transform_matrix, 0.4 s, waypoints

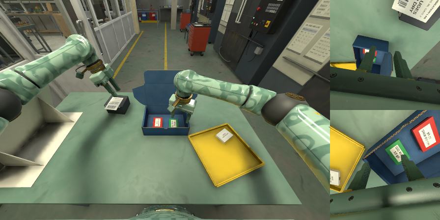R 494 -77 124, 1 0 -100, 41 91 0, 68. L 594 248 212, 0 -32 -95, 100 -1 0, 40. Base. Head 0 46. Camera 138 0 549, 69 0 -72, 0 -100 0
right matrix: -0.912 0.411 0.005 0.494 0.411 0.912 0.000 -0.077 -0.005 0.002 -1.000 0.124; gripper: 0.068
left matrix: 0.012 1.000 -0.001 0.594 0.947 -0.011 -0.320 0.248 -0.320 0.003 -0.947 0.212; gripper: 0.040
base: 0.000 0.000 0.000
head: -0.001 0.803

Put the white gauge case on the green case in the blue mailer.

right matrix: -0.716 0.698 -0.004 0.463 0.698 0.716 -0.002 -0.240 0.002 -0.004 -1.000 0.106; gripper: 0.071
left matrix: 0.011 1.000 -0.001 0.594 0.947 -0.011 -0.320 0.248 -0.320 0.003 -0.948 0.212
head: 0.001 0.803
